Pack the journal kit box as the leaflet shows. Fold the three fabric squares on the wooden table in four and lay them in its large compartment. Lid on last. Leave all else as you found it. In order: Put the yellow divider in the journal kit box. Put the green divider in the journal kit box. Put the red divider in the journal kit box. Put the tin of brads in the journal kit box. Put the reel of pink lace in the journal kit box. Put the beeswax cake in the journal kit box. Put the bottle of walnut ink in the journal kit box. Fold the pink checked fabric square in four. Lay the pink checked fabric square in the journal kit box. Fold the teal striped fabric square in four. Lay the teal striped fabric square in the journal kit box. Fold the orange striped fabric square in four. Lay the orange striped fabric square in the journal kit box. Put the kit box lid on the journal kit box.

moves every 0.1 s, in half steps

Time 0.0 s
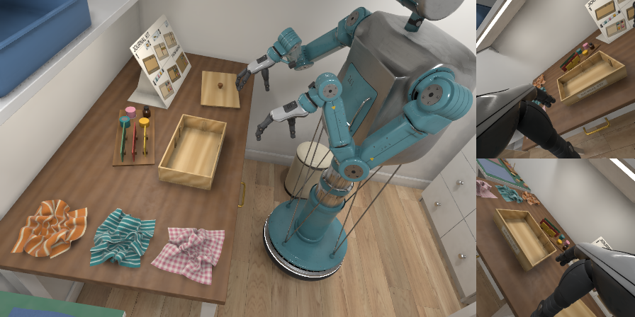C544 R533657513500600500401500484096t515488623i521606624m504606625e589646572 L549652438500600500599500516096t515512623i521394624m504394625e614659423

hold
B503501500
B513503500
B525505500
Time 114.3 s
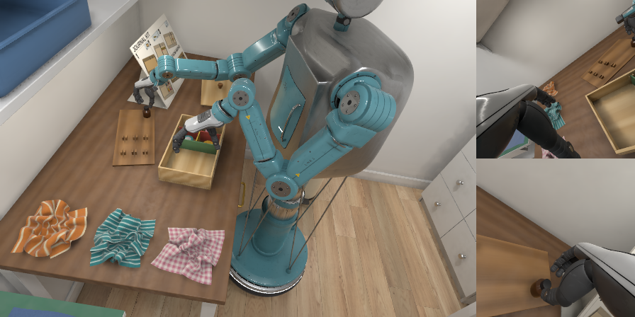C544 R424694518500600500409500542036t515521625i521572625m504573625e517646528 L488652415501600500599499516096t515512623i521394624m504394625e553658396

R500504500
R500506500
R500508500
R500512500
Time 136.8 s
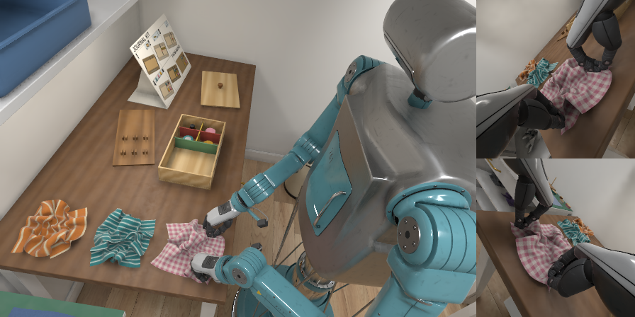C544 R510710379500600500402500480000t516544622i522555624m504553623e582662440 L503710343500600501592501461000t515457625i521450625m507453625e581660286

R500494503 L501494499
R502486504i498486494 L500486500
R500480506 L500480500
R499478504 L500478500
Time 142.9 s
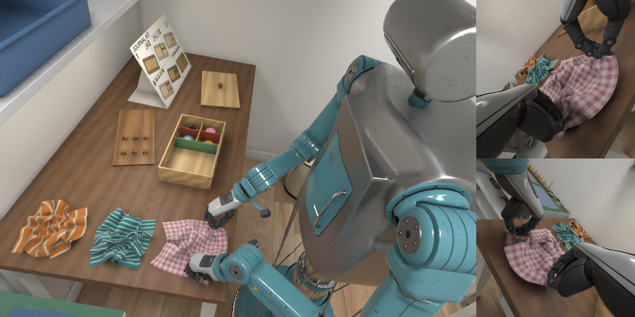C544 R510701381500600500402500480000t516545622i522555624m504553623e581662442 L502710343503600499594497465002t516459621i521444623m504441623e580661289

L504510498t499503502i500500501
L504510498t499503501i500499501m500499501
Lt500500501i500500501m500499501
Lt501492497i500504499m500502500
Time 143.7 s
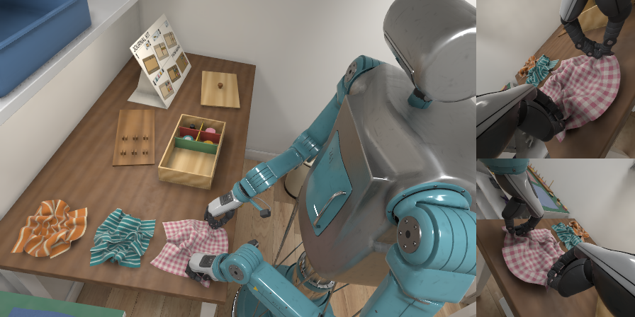C544 R510701381500600500402500480000t516545622i522555624m504553623e581662442 L502710343503600499594497465000t516460622i521445623m504445623e580661289

Lt502481492m500504498
Li499513495m500504498
L504510498t502480492m500504499
hold
Li498513495
Lt502479491i498514494m501504498
R499498501 L504506498
R497494503 L504502498t502479491i499515494
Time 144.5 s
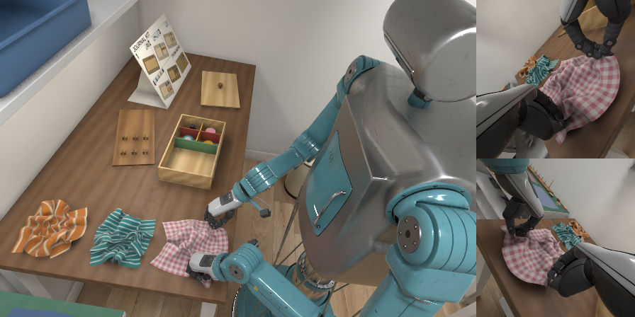C544 R510701381500600500402500480000t516545622i522555624m504553623e581662442 L502710344503600499594497465000t516459623i522445624m505447623e580661289

R497488506500502500500 L501490501499498499500
R495484509 L500478503499498501500
R492478512500504500500 L496464504500498503500m500504499
R491474513500506500500 L496456504501496501500
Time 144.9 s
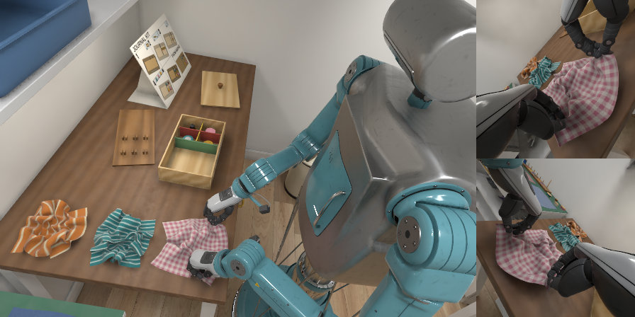C544 R509697383500600500402500482000t516545622i522555624m504553623e580662442 L502706344502600499594497466000t517459623i523446624m505448623e580661289

R491472516500506500500 L496450504500496500500t501479491i497515494
R491470516500506500500 L495450506499496501500m500504498
R488468516500506500500 L493452507t501478490
R487466515500506500500 L493452507500498503500i498516493m500504498
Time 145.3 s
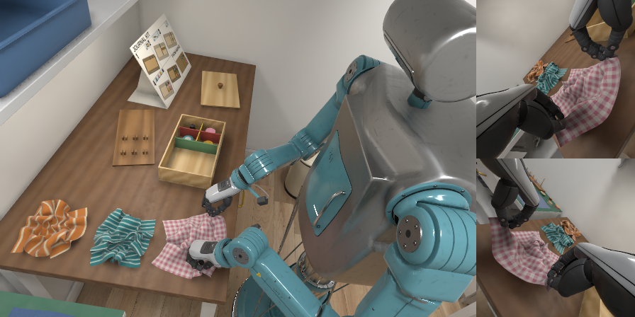C544 R507691386500600500401500486000t516545622i522555624m504553623e578661443 L501695345501600499595498469000t516460623i522446625m505449623e577661291

R487466515 L489452506500498503500
R485464513499504501500e481492509 L486454506501496501500
R482462514500504503500e479492508 L485454508501498501500
R481460515500502503500 L482454508500500503500i495514494
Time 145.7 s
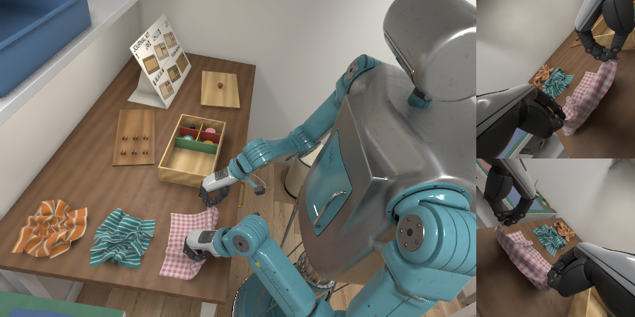C544 R503683389499600500401499489000t516545622i522555624m504553623e574660444 L499685347500600500596500471000t514455622i525448624m505450622e573661293

R479460514499502504500 L482456508502500504500m500503499
R478458515499504504500 L481458507502498504500t504482492
R479456514 L479456508502498504500
R478456512502502504500 L479456508i495515493
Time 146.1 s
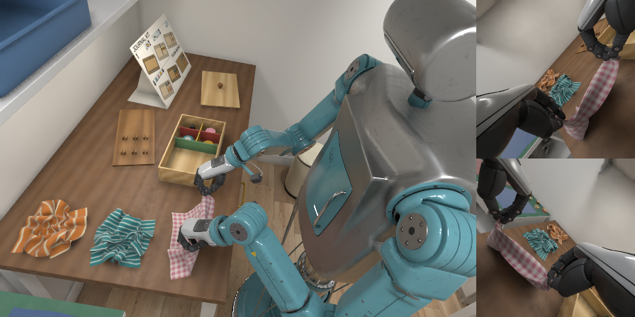C544 R499674393496600499400496491000t516545622i522555624m504553623e570658444 L494675348497600501596504471000t514455622i524447625m505450623e567660296

R478458512500502506500 L479458508500500503500m500504498
R477456514499502504500 L478458507500500506500i497516493
R478456515500504503500 L478456507500498506500t507482492
R478456515502504504500 L478456507502498504500
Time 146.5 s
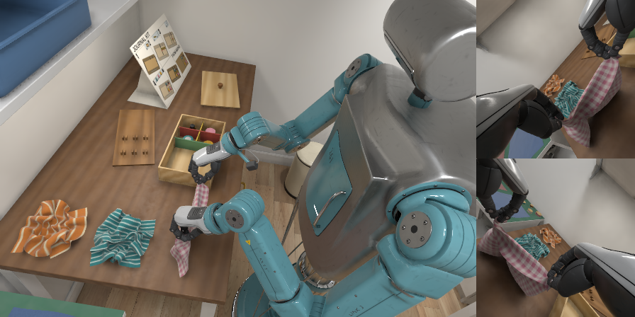C544 R494665395493600499401493493000t516545622i522555624m504553623e564656443 L490666350493600501596507472000t512455622i522446625m504449623e560658299

R478458515500502506500e465480514 L479456508e458482502
R478458515499502504500e460474526 L479458508500500503500e451476491
R478458515500502503500e463474517 L478458507499498504500e456478495
R477456514500504503500e468480506 L478458507502498504500
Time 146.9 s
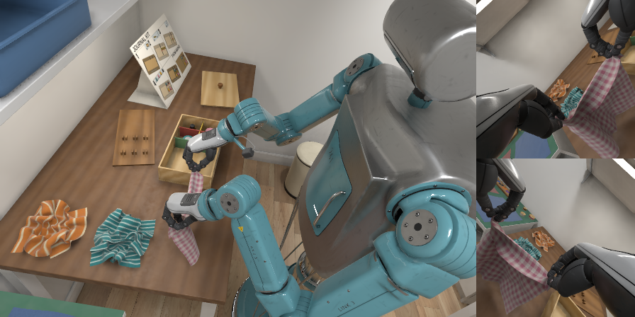C544 R489655398490599499401490494000t516545622i522555624m504553623e557651447 L485657352491600502596509473000t512455622i523447625m504449623e550654300

R479458514500504503500 L481458507502500504500
R479460514500502503500 L481460507502500504500e463478502
R482466514500502503500 L482466505e463474491
R485472511500502503500 L485472502500500503500e471478493
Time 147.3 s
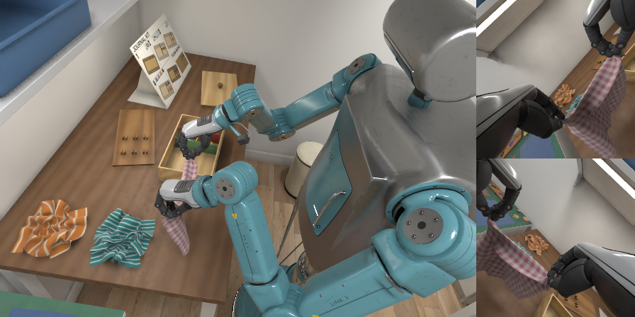C544 R485647401487599499401487496000t516545622i522555624m504553623e551648446 L481648354488599503596512473000t512455622i523447625m504449623e543649300

R490482508500502503500 L490480502
R493488505 L494490500
L497496500
hold
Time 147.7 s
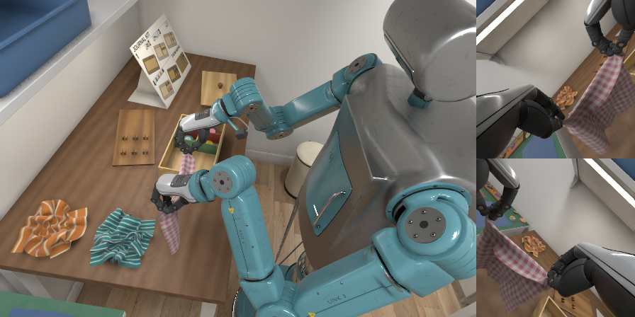C544 R483644402486599499401486497000t516545622i522555624m504553623e549646446 L479645354487599503595513473000t512455622i523447625m504449623e540648301

hold
hold
hold
hold
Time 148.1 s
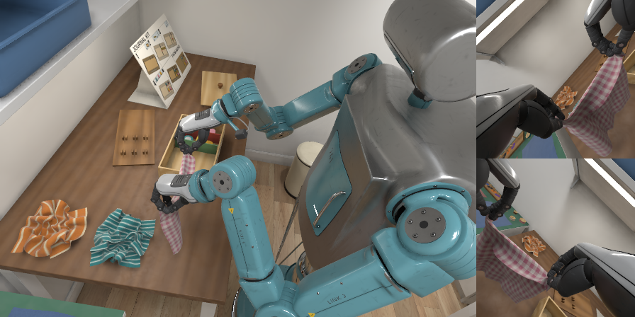C544 R483644402486599499401486497000t516545622i522555624m504553623e549646446 L479645354487599503595513473000t512455622i523447625m504449623e540648301

hold
hold
hold
hold
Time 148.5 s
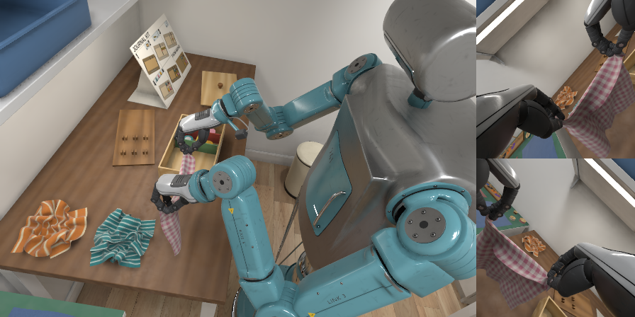C544 R483644402486599499401486497000t516545622i522555624m504553623e549646446 L479646354487599503595513473000t512455622i523447625m504449623e540648301

hold
hold
hold
hold
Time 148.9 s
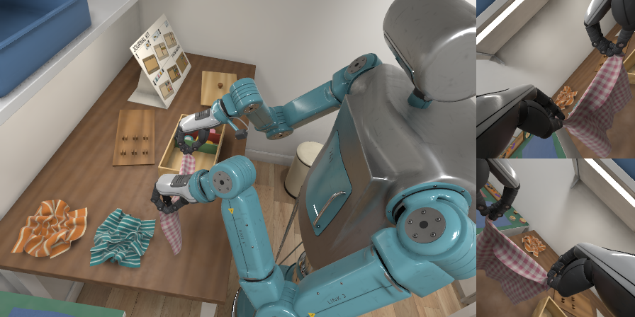C544 R483644402486599499401486497000t516545622i522555624m504553623e549646446 L479646354487599503595513473000t512455622i523447625m504449623e540648301

hold
hold
hold
hold
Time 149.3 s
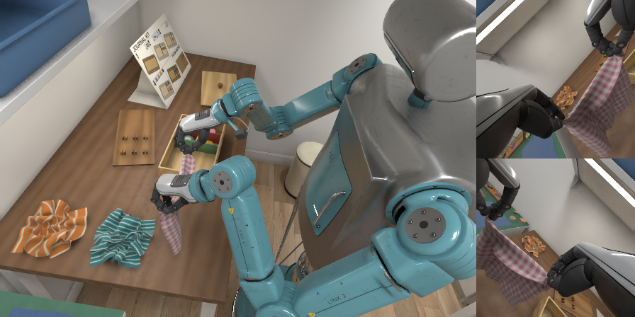C544 R483644402486599499401486497000t516545622i522555624m504553623e549646446 L479646354487599503595513473000t512455622i523447625m504449623e540648301

hold
hold
hold
R499502501 L497500500
R496504502 L494502500
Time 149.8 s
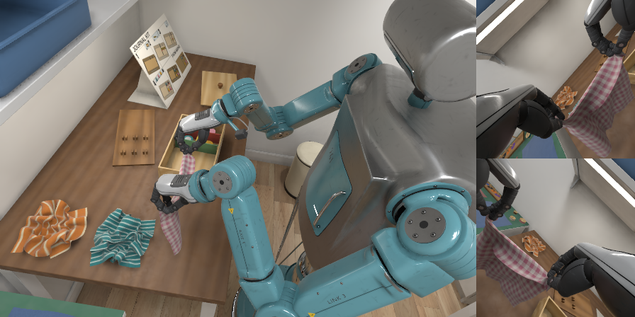C544 R483644402486599499401486497000t516545622i522555624m504553623e549646446 L479646354487599503596513473000t512455622i523447625m504449623e540648301

R490506502 L492506500
R485510502501500499500 L486510501500500497500
R480514504500500497500 L479514502
R476516503500500497500 L475514504500500497500
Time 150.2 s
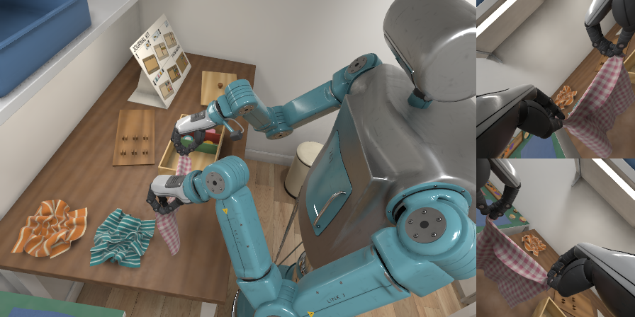C544 R480646402487599499401487497000t516545622i522555624m504553623e549646446 L476648355489599503596512473000t512455622i523447625m504449623e540647301

R476516503501500496500 L475516504
R475518501 L475516504499498499500
R473518503500500497500 L473516503500498497500e486486495
R473518503500500497500 L472516504500500497500e481480485
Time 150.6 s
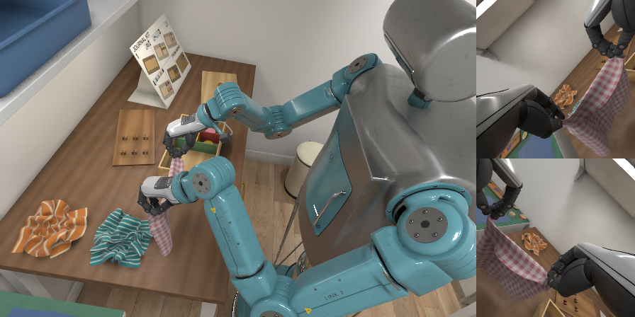C544 R475650403490600500401490497000t516545622i522555624m504553623e548645446 L471651356491600502596509474000t512455622i523447625m504449623e538646302

R473518503500500497500i498485494e489488509 L473518503500500497500e484484491
R479520502500500497500e487484518 L478518504500500497500
R489518503500500497500t502518492e494490516 L489516503500500497500
R501518501500500497500 L501516501500500497500
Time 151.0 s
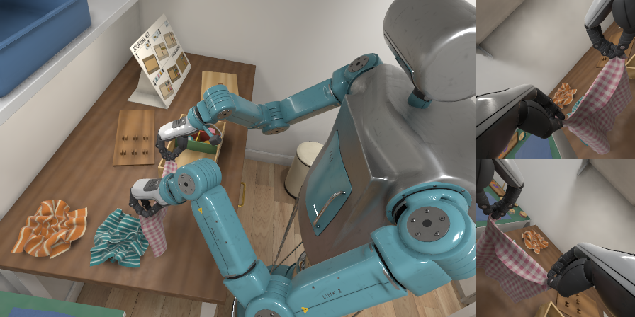C544 R471654403493600500400493497000t516544622i522555624m504552623e546643448 L466655356493600502596507474000t512455622i523447625m504449623e535643301

R514518499500500497500 L514520499500500497500
R521520498500500497500m501496498 L521520498497500497500
R524520497500500497500 L524520497497500497500
R525520499501500496500 L524518497500500497500
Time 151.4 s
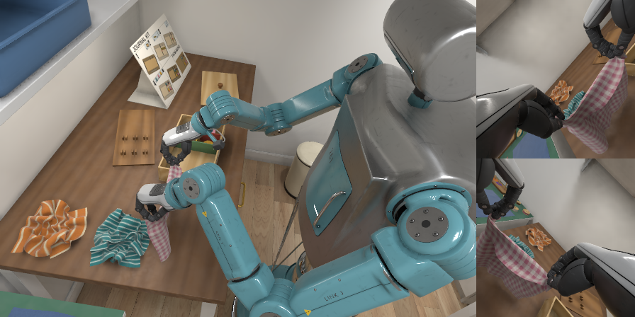C544 R475658403495600500400495497000t516545622i522555625m505553623e548645448 L470659356495600501596505474000t512455622i523447625m504449623e538646301

R525520499 L525518496500500497500
R524518497500500497500 L525520496498500496500
R525520499500500497500 L525520499
R525520499501500496500 L525520499500500497500
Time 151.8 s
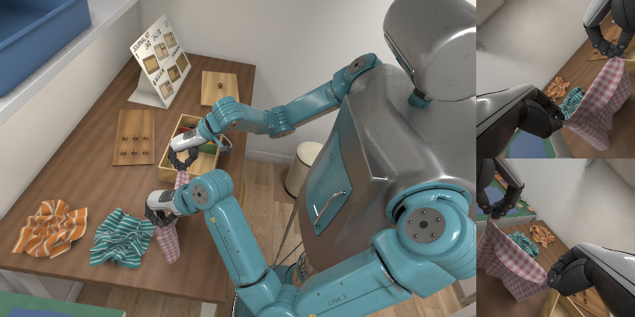C544 R480662402497600500400497497000t516545622i522555625m505553623e552648449 L476663356498600500597502474000t512455622i523447625m504449623e542648299

R525520499501500496500 L525520499498502496500
R521518498500500497500 L524520497498502496500
R514512499 L513512498500500497500
L504504498
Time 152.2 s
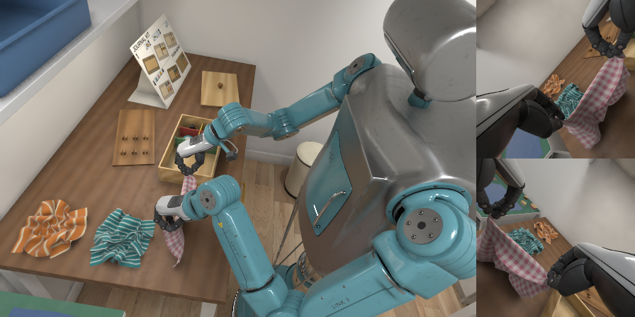C544 R485666402499600500400499497000t516545622i522555625m505553623e555650450 L480667355500600500596500474000t512455622i523447625m504449623e545650298

hold
hold
hold
R508510500 L508508500
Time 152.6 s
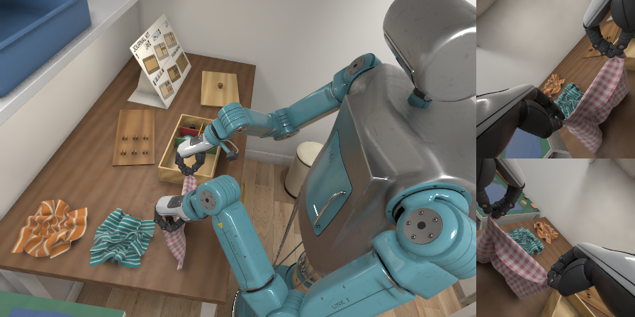C544 R485666402499600500400499497000t516545622i522555625m505553623e556650450 L480667355500600500597500474000t512455622i523447625m504449623e545650298

R518518498 L518518498
R523524499 L524524497
R523522499 L524524497
R523524499 L521524498
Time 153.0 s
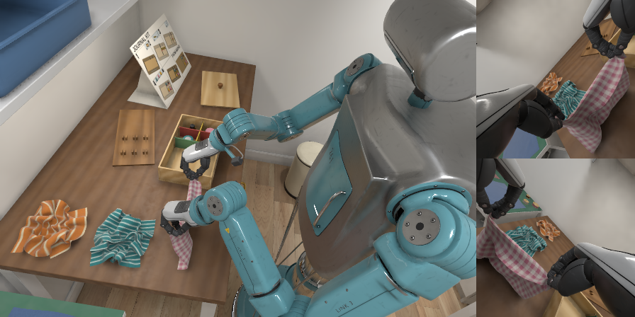C544 R489670402499600500400499497000t516545622i522555625m505553623e560652451 L485671355500600500597500474000t512455622i523447625m504449623e549653296

R521524498 L520522499
R521524498 L523524499
R523522499 L524524497
R523522499 L522524496
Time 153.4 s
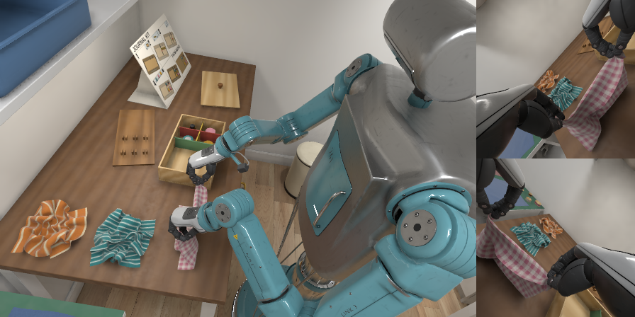C544 R494675401499600500400499497000t516545622i522555625m505553623e565654452 L489676354500600500597500474000t512455622i523447625m504449623e554655294

R523524499 L521522498
R521524498 L523524499
R523524499 L521524498
R523522499 L521522498
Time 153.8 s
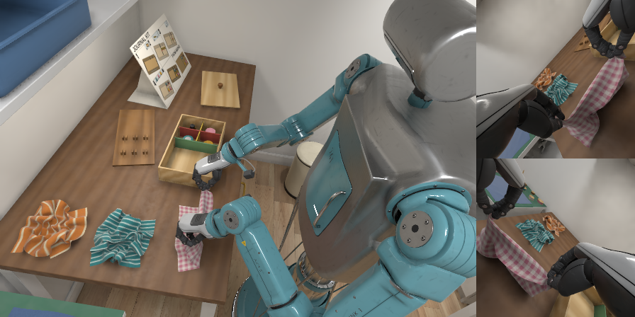C544 R498680401499600500400499497000t516545622i522555625m505553623e570656453 L494681354500600500597500474000t512455622i523447625m504449623e559656292

R523524499 L521524498
R521524498 L521524498
R521524498 L523524499
R521522498 L523522499
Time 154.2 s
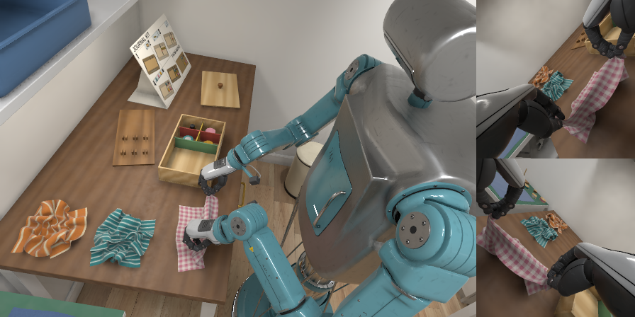C544 R503686400499600500400499497000t516545622i522555625m505553623e575657454 L499686354500600500597500474000t512455622i523447625m504449623e564658290

R520522499 L521522498
R517518499 L518518498
R514514499e509500508 L513514498
R510510501 L508510500
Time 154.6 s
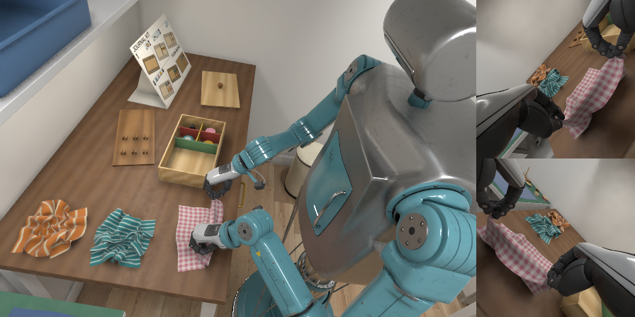C544 R507689400499600500400499497000t516545622i522555625m505553623e578658455 L502690353500600500597500474000t512455622i523447625m504449623e568658289

R504506501 L506508500
R503504500
hold
hold
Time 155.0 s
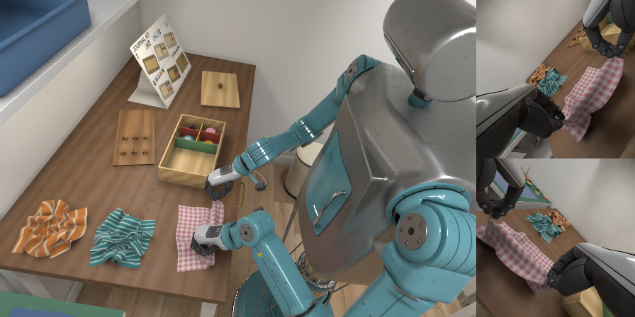C544 R507690400499600500400499497000t516545622i522555625m505553623e579658456 L503691353500600500597500474000t512455622i523447625m504449623e569659289

hold
hold
R500502500 L501500499
R503504500 L501504499
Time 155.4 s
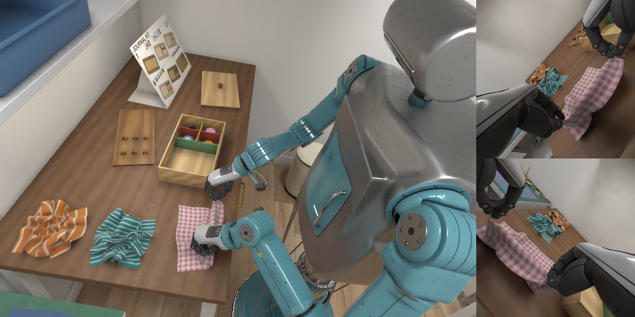C544 R507690400499600500400499497000t516545622i522555625m505553623e579658455 L503691353500600500597500474000t512455622i523447625m504449623e569659289

R508508500 L504508498
R511512499 L507512498
R513518501 L510514498
R514522499501502499500 L513518498e509498490
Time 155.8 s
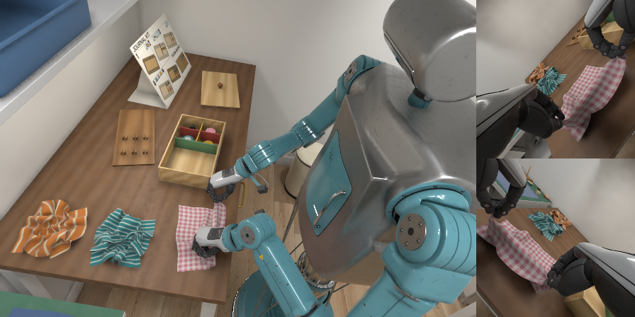C544 R510693400499600500400499497000t516545622i522555625m505553623e581658456 L504693353500600500597500474000t512455622i523447625m504449623e571659288

R517524499 L513522498
R518524498i498484493 L513522498
R520526499 L513522498
R518524498499500499500 L514520496
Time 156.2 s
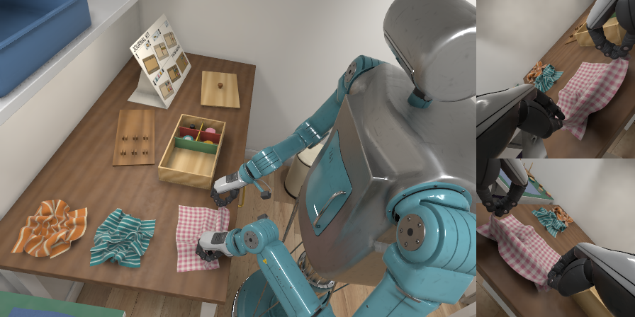C544 R513698399500600500400500498000t515545622i520555625m505553623e585659456 L507698353500600500597500474000t512455622i523447625m504449623e573659287

R517524499t503519491m500495498 L513520495
R517524499 L511520497
R514520499 L510518498
R511514499 L507514498
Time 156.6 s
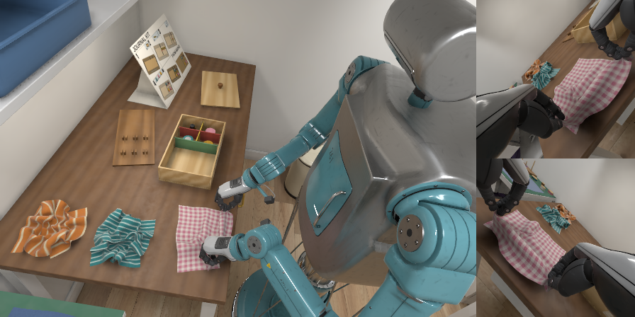C544 R517703399500600500400500498000t514544622i520555625m505553624e588659456 L510702352500600500597500474000t512455622i523447625m504449623e576659286

R506510500 L504508498500502500500
R504506501 L503506500
R503504500
hold
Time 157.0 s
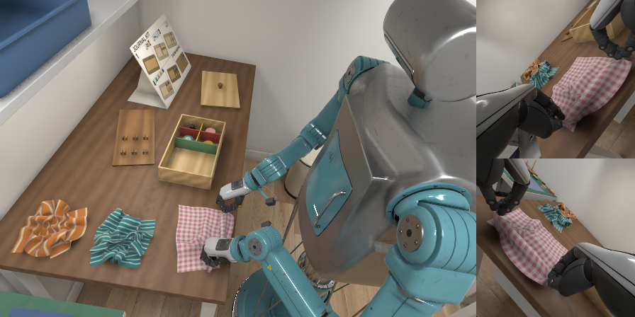C544 R518705399501600500400500498000t514544622i520555625m505553624e590659456 L510703352500600500596500473000t512455622i523447625m504449623e577659286

R500500500
hold
Rt504518491
Rt503510495i501491496m500500499 Lt504490496i498509496m500499500
Rt501493501i501504500m500509501 Lt503507501i498495499m500489501
Rt501482502i501514500m500515501 Lt503519502i499486500m500488501
